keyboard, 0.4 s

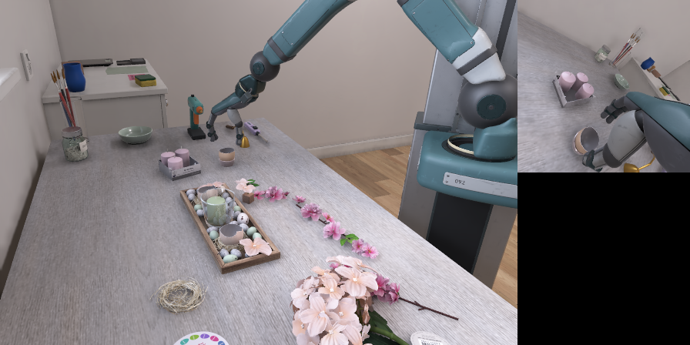R -92 372 1023, 0 100 0, -89 0 45, 66, tips 15 6 124, 21 87 125, 4 87 125. Camera 451, 0 42 91, 100 0 0

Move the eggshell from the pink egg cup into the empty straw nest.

> f32 i1 x1
